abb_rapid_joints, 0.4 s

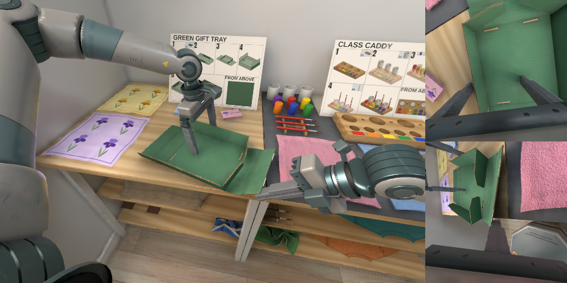R joints 84 45 -85 140 -100 51 -77, 412 -4 31, 5 69 -72, -8 -72 -69, 0. L joints 120 43 -125 110 -71 63 138, 580 222 20, 5 -14 -99, -99 14 -7, 126. Torso joints 493. Base. Head 20 42. Camera 131 28 445, 70 25 -67, 34 -94 0
T_ROB_R: MoveAbsJ [84.0,45.1,-84.8,140.2,-100.0,50.6,-76.8], vmax, fine, tool0;
T_ROB_R: g_MoveTo 0.0;
T_ROB_L: MoveAbsJ [119.9,43.2,-124.6,110.0,-71.4,62.8,138.5], vmax, fine, tool0;
T_ROB_L: g_MoveTo 126.4;
Set_torso [492.7];
Set_base [0.0,0.0,0.0];
Set_head [20.0,42.0];

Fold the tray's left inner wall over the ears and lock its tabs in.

T_ROB_R: MoveAbsJ [92.0,37.6,-85.0,135.1,-94.5,58.2,-74.0], vmax, fine, tool0;
T_ROB_L: MoveAbsJ [119.1,44.0,-125.6,112.0,-74.9,59.7,140.8], vmax, fine, tool0;
T_ROB_L: g_MoveTo 127.7;
Set_torso [496.9];
Set_head [20.0,41.9];
